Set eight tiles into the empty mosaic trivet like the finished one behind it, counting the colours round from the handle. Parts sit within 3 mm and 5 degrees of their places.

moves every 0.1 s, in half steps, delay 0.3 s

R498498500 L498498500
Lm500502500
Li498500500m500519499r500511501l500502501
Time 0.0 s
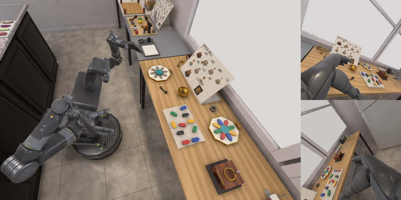C555 R456655325590531531529511405096t515488623i521606624m504606625r487607622l472604602e366670275 L479658464542532415409520463096t515512623i521394624m504394625r487393622l472396602e429721525

Li496500500m500544485r500542494l502524507
Li495500500m502554462r502563467l506554496
Lm502539457r503549448l507560468
Li498500500m502516471r502521458l505536455
Ll501510466
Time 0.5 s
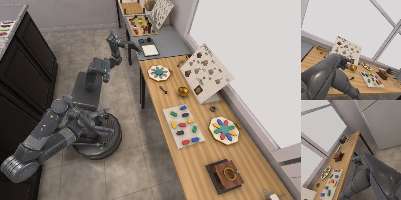C555 R456655325590531532530511405096t515488623i521606624m504606625r487607622l472604602e366670275 L479658464542532415409520463085t515512623i518395624m504430616r487425619l473413608e429721525

Lm500501494l500499485
Lm500500495r500500498
R498496498 L498494498r500500498l500499497
R496488498e490490503 L496484498r500500498e486486505
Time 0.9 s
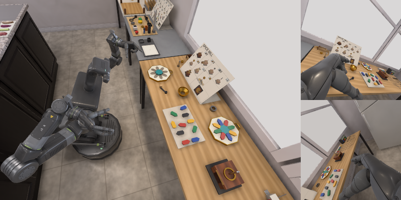C555 R456655325590531532530511405096t515488623i521606624m504606625r487607622l472604602e366670275 L479658464542532415409520463071t515512623i515395624m506457578r490461570l478462562e429721525

R492476499500500498500e480474503 L494474498500500498500r500500498e474474506
R488462499e472456504 L490462499l501500500e466464502
R478448497500500494500e468450502 L492456499e468458498
R466428496501500490500e464452500 L494448498r500499499e470448498
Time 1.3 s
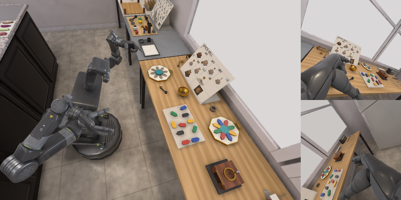C555 R455653325590531532530511405096t515488623i521606624m504606625r487607622l472604602e364668276 L479655464542532415409521463072t515512623i515394624m506456574r490461568l478461560e427718526

R452412495501500488500e460458501 L498442498500500498500e470440500
R448410495501500488500e462462501 L498442498e472440502
R454422495501500490500e466464500 L500450500e478446497
R460432497501500490500e468464498 L500456500e482452495
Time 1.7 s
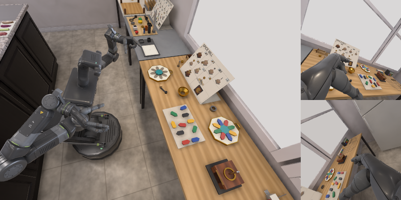C555 R450641325591526532530510405096t515488623i521606624m504606625r487607622l472604602e359661276 L477646464542531415410522463072t515512623i515394624m506456574r490460567l479461560e422711526

R462434497501500490500e470462498 L502456500e482454495
R462432497499500490500e470460498 L502454500e482450495
R462430497499500490500e470460498 L500452500e482450495
R466436496501500492500e472460498 L500456498e484452495
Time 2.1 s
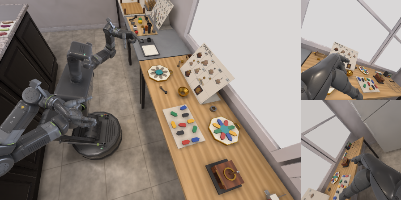C555 R441625324593519532531508405096t515488623i521606624m504606625r487607622l472604602e352653276 L477636464542531415410522463072t515512623i515394624m506456574r490460566l479461560e417700525

R466438496501500492500e474462498 L502456498e484452495
R470442498501500492500e476462498 L504458500e486452495
R470438498499500492500e476462500 L504454500e486450497
R472440498500500494500e476462500 L504456500e488452497
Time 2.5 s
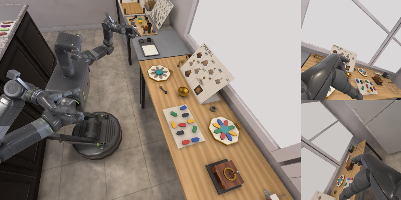C555 R432610323594512532531506405096t515488623i521606624m504606625r487607622l472604602e345643276 L477626464542531415410522463072t515512623i515394624m506456574r490460566l479461560e413688524

R474444498500500494500e478464499 L504458500e488454497
R476448498502500494500e480466497 L504462500500500502500e488456497
R478450497502500494500e482466497 L504462500e488456497
R478448497502500494500e482464497 L506460500e490454497
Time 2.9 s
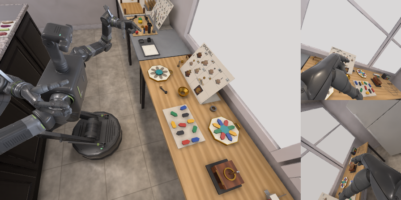C555 R426600323594508532532505405096t515488623i521606624m504606625r487607622l472604602e341638276 L477618464542531415410522463072t515512623i515394624m506456574r490460566l479461560e411681524

R480450497500500494500e482464497 L504460500e490456497
R478446497500500494500e482462499 L504456498e490452497
R480446497e482460499 L504456500e488452497
R480446497500500496500e484460499 L506456500e490450499
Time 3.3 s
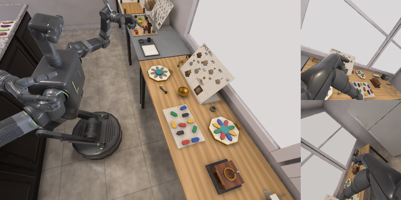C555 R421589323595504532532504405096t515488623i521606624m504606625r487607622l472604602e337631275 L477610464542531415409521463072t515512623i515394624m506456574r490460566l479461560e408672523

R484448497500500496500e486462499 L506460500e490452499
R484450499502500496500e488464499 L506460500e492452499
R486452499502500496500e488464499 L504458500500500502500e492454499
R488452499e488462499 L504460500e492454499
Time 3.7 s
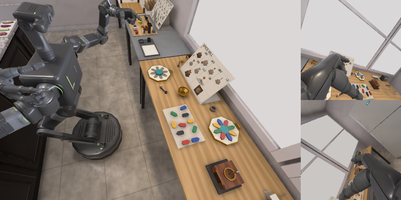C555 R416577322595500532532503405096t515488623i521606624m504606625r487607622l472604602e333621275 L478601464542531415409521463072t515512623i515394624m506456574r490460566l479461560e406660522

R490456499500500498500e490464497 L504464500e488456499
R494466498500500498500e494468494 L506472500e484464499
R498476498e496480496 L506480500e488472501
Re498490498 Le492484503
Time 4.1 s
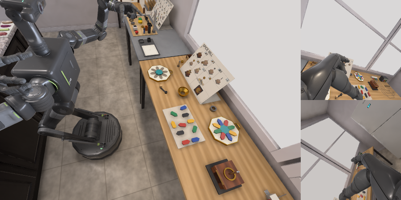C555 R413569322595498532532503405096t515488623i521606624m504606625r487607622l472604602e331615275 L478594464542532415409521463072t515512623i515394624m506456574r490460566l479461560e405653522

R502496500
hold
hold
hold
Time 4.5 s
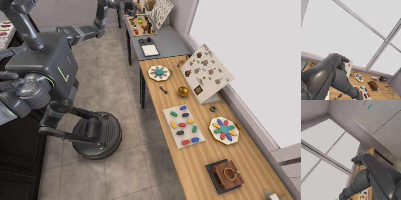C555 R412565322595497532532502405096t515488623i521606624m504606625r487607622l472604602e330610274 L479591464542532415409521463072t515512623i515394624m506456574r490460566l479461560e403648522

hold
B501499500
B503495502
B508489505
B514481509
